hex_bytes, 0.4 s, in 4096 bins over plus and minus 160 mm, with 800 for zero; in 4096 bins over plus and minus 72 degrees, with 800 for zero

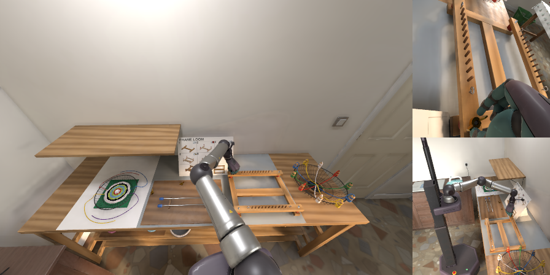R 187 805 652, -14 99 10, 81 17 -56, 11, tips 14 29 124, 16 65 125, 7 44 70, -10 40 63, -21 40 57. Base. Camera 888, 0 60 80, 100 0 0

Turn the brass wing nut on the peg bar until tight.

80D7DB73E80A70E2B0DCE8027F48027FF80D8008017FE81E8007FF8217FD7FF80E800800800
